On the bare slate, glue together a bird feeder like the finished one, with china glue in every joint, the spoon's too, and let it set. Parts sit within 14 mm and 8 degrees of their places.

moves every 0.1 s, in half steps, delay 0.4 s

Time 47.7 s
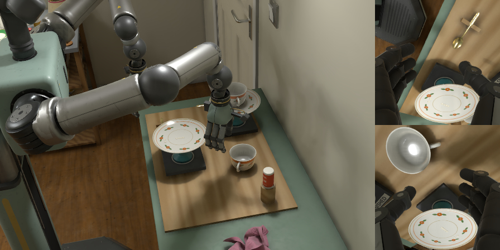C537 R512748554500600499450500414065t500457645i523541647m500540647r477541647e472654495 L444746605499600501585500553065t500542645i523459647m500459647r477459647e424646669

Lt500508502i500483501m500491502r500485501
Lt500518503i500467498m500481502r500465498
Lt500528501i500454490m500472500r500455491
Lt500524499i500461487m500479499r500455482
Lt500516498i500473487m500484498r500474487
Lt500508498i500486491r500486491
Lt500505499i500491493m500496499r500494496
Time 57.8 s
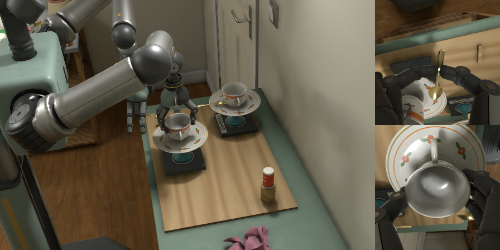C537 R475744574500600500401500484079t500451645i523542646m500547646r477541647e468646505 L443748593500600500511500599001t500512629i523408637m500493630r477408637e432648661

L493500487498488499500
hold
L498498499500500500500
hold
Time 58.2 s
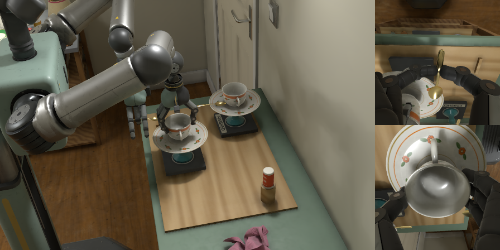C537 R476744574500600500401500484079t500451645i523542646m500547646r477541647e468646505 L441748588500600500488500599001t500512629i523408637m500493630r477408637e437648655

hold
L498498499
R499498497504500502500
R505496494509500509500
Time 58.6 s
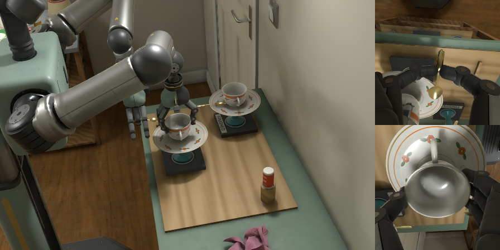C537 R475744574500600500401500484079t500451645i523542646m500547646r477541647e468646505 L440749587500600500484500599001t500512629i523408637m500493630r477408637e437648654

R507496490510500512500
hold
hold
hold
hold
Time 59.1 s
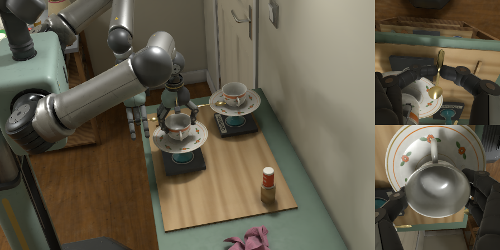C537 R476744574498600501401499484079t500451645i523542646m500547646r477541647e469647502 L440749587500600500485500599001t500512629i523408637m500493630r477408637e437648654

hold
R498498499
R499498502
hold
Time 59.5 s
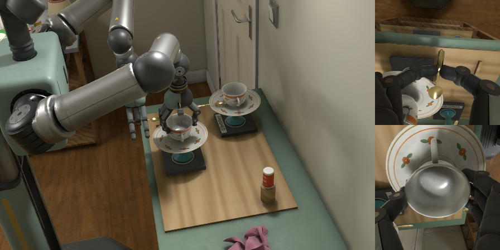C537 R477743573494600505401495484079t500451645i523541646m500547646r477541647e470647499 L440749587500600500485500599001t500512629i523408637m500493630r477408637e437648654

hold
hold
R497500496
R497504496
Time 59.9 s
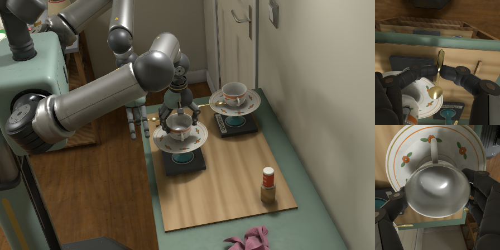C537 R477743574494600505401495484079t500451645i523541646m500547646r477541647e470647500 L440749587500600500485500599001t500512629i523408637m500493630r477408637e437648654

R498506499
R498506499
R498506499
R498506499
R498498499
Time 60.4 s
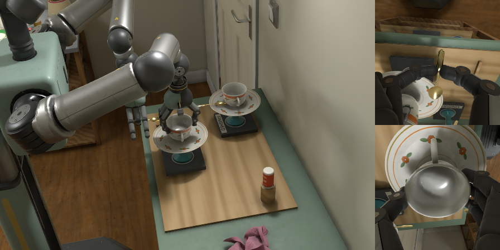C537 R477744573494600505401495484079t500451645i523541646m500547646r477541647e470648500 L440749587500600500485500599001t500512629i523408637m500493630r477408637e437648654

hold
hold
hold
hold
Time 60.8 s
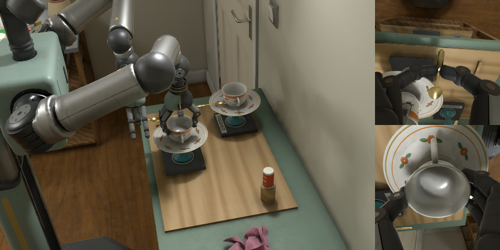C537 R477746574494600505401495484078t500451645i523541646m500547646r477541647e470649500 L440748587500600500485500599001t500512629i523408637m500493630r477408637e437648654

hold
Rt500513500i500493500m500488500r500490499
Rt500506500i500496500m500494500r500495499 L499498497
Rt500499500i500500501m500501500r500500501 L498498495
Ri500501500r500501500 L498498495
Rm500501500 L498498495
Rt500499500i500501500r500501500 L499500493
Ri500502500m500501500r500501500 L499500493
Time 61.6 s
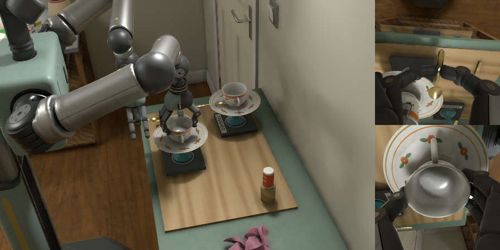C537 R477745574494600505401495484079t500450645i523542646m500547646r477542647e470649500 L440749587500600500485500599001t500512629i523408637m500493630r477408637e437648654

R496488498t500495500i500506500m500505500r500506500 L498498495
R496476498t500491500i500512500m500510500r500513500 L499498493
R498462499t500488500i500514500m500511500r500515500 L499502484502500501500
R499454493t500491500i500512500r500512499 L498504472504498500500
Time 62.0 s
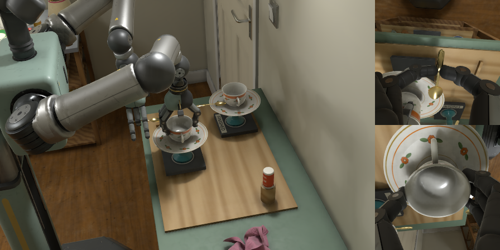C537 R477745574494600505401495484083t500448645i523543647m500549646r477543647e470649500 L440749586500600500485500599001t500512629i523408637m500493630r477408637e438648653

R502450474t500496500m500503500r500506499 L498508459506498501500
R505454451t500500501 L499512448508496502500
R509460430t500501500 L502514443508496502500
R510468418e484478427 L506514445506498501500
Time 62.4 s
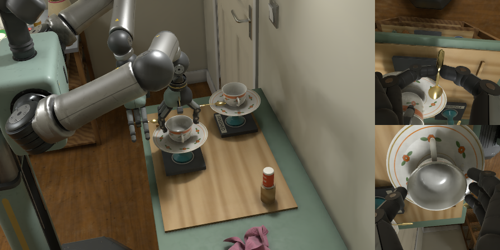C537 R477741574494600505401495484098t500441645i523553647m500557647r477554647e469646500 L441749584500600500484500599001t500512629i523408637m500493630r477408637e439648651

R511470412e471464425 L507512456
R510470418e468466430 L505510473
R507474434 L502504487
R504482453
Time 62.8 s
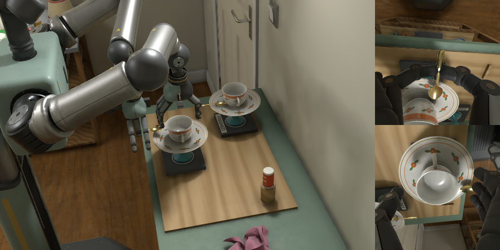C537 R478731565494600505401495484104t500438645i523560647m500560647r477560646e467641490 L441751574498600506482494598001t500512629i523408637m500493630r477408637e446649636

R503490477
hold
hold
hold
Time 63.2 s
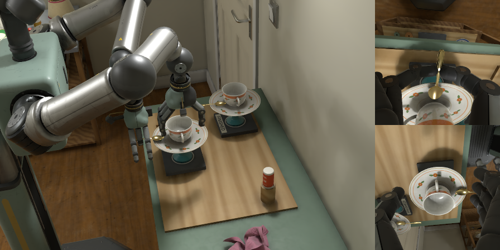C537 R481725547494600505401495484104t500439645i523560647m500560647r477560646e461635474 L442754567498600507482492598001t500512629i523408637m500493630r477408637e449651628

hold
hold
hold
L498500504
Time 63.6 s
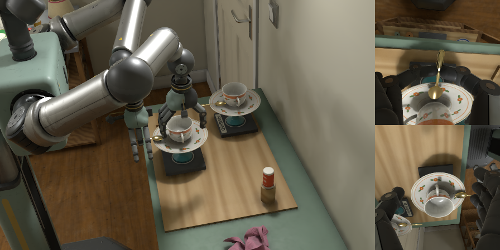C537 R481724544494600505401495484104t500439645i523560647m500560647r477560646e460635472 L443754567498600507482493598001t500512629i523408637m500493630r477408637e449651628

hold
hold
L497498501
hold
L499498502
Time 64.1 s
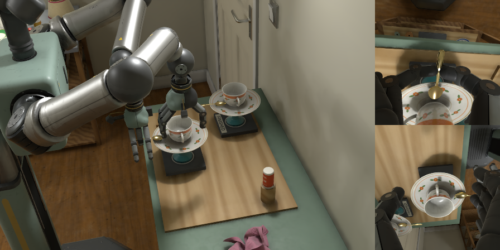C537 R481724544494600505401495484104t500439645i523560647m500560647r477560646e460635472 L443754567498600507482493598001t500512629i523408637m500493630r477408637e449651628

L504500502
L510504503
L513506505
R498498499 L515508505501498498500
L512508506
L509506505
